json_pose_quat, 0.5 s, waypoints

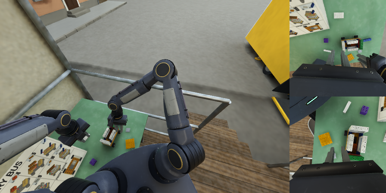R 335 51 127, -31 15 -94, 42 91 1, 22. L 303 214 247, 1 -1 -100, 65 -76 1, 20. Base. Camera 43 -25 804, 58 -21 -79, -34 -94 0
{"right": {"position": [0.335, 0.051, 0.127], "rotation": [0.169, -0.210, -0.962, -0.041], "gripper": 0.022}, "left": {"position": [0.303, 0.214, 0.247], "rotation": [0.007, 0.938, 0.346, 0.003], "gripper": 0.020}, "base": [0.000, 0.000, 0.000]}

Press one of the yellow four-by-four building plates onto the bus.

{"right": {"position": [0.266, 0.009, 0.050], "rotation": [0.006, -0.085, -0.996, 0.002], "gripper": 0.069}, "left": {"position": [0.296, 0.305, 0.238], "rotation": [-0.001, 0.985, 0.170, -0.001]}}
